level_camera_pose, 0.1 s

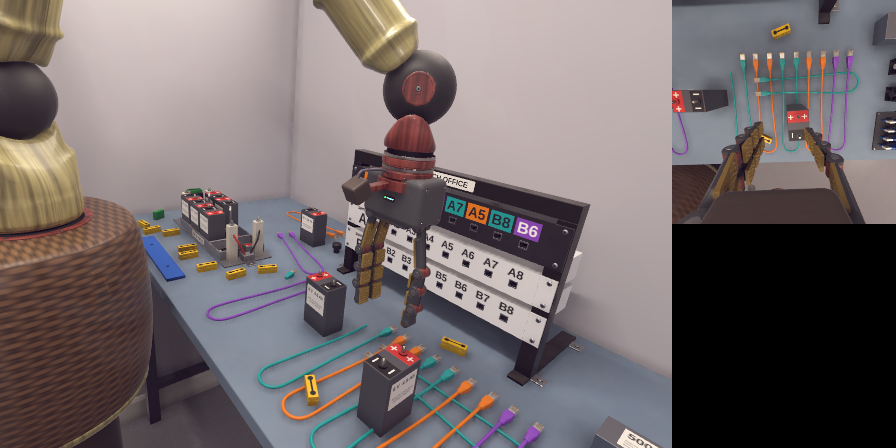R 96 266 462, 0 100 1, 64 0 -77, 64. Base. Camera 440, 3 33 94, 100 -9 0
R524567366500600501564500423064 B500500500

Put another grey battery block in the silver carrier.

R529571359501600500567500425064
